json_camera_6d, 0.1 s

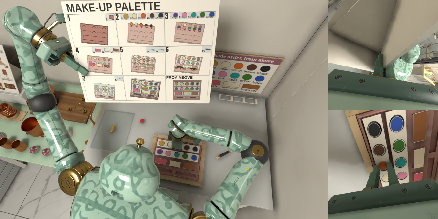R 69 173 939, 6 52 85, -19 84 -50, 20. L -250 -122 602, 75 60 28, -6 49 -87, 3. Base. Camera 935, -5 -52 -86
{"right": {"position": [0.069, 0.173, 0.939], "rotation": [0.981, 0.133, -0.145, -0.188, 0.843, -0.503], "gripper": 0.020}, "left": {"position": [-0.250, -0.122, 0.602], "rotation": [0.658, -0.635, -0.405, -0.064, 0.489, -0.870], "gripper": 0.003}, "base": [0.000, 0.000, 0.000]}

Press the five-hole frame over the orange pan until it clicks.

{"right": {"position": [0.069, 0.168, 0.928], "rotation": [0.981, 0.132, -0.143, -0.187, 0.844, -0.502], "gripper": 0.020}, "left": {"position": [-0.251, -0.122, 0.600], "rotation": [0.647, -0.639, -0.417, -0.072, 0.492, -0.867], "gripper": 0.000}, "base": [0.000, 0.000, 0.000]}
